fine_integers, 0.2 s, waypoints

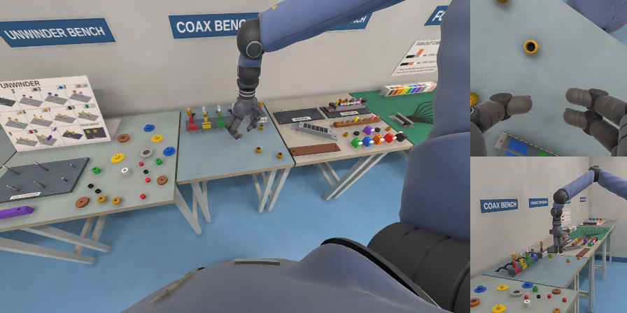R 656 -153 85, -2 3 -100, -45 89 4, 41, tips 0 -32 159, 15 31 160, -15 31 160. Base. Camera 132 -19 562, 63 -11 -77, -18 -98 0
65602,-15323,8546,7222,-30454,-570,4062,0,-3250,15878,1517,3072,15985,-1517,3053,16046,0,0,0

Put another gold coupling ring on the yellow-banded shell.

61265,-21154,5311,11767,-28909,-634,4111,0,-3325,15835,1517,3099,15976,-1517,3063,16037,-71,32,1
